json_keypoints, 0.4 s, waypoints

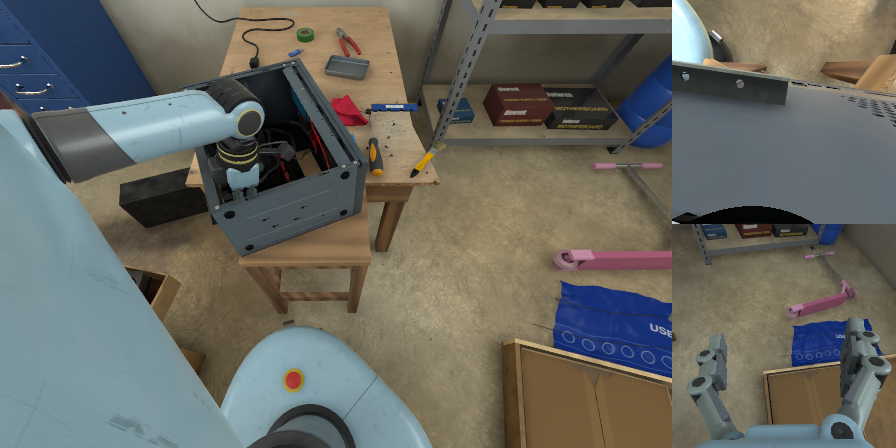R 526 -269 615, 83 21 -52, 36 -91 21, 104. L 222 417 486, -24 7 -97, 27 96 0, 10. Camera 126 46 980, 36 36 -86, 70 -71 0
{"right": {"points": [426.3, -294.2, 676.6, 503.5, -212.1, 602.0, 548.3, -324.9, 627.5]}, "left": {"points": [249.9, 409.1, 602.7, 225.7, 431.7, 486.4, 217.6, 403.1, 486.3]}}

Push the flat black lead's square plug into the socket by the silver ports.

{"right": {"points": [426.2, -293.4, 676.6, 503.5, -211.4, 602.1, 548.3, -324.2, 627.7]}, "left": {"points": [247.8, 413.0, 594.6, 223.2, 433.3, 478.1, 215.9, 408.0, 478.2]}}
